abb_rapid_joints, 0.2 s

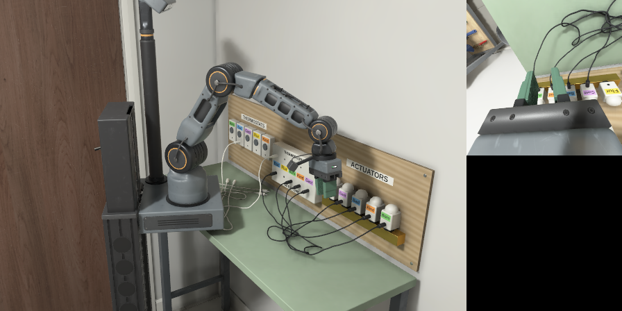R joints 34 24 92 -4 56 -50, 469 -293 252, 8 -13 -99, -30 94 -15, 27. Torso joints 576. Base. Camera 69 -1516 837, 9 93 -35, 99 -10 0
MoveAbsJ [34.3,23.6,92.3,-4.2,56.2,-49.9], vmax, fine, tool0;
g_MoveTo 26.5;
Set_torso [576.2];
Set_base [0.0,0.0,0.0];

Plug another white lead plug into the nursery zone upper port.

MoveAbsJ [31.0,14.4,104.0,-3.7,56.5,-40.6], vmax, fine, tool0;
Set_base [-0.2,0.0,0.0];
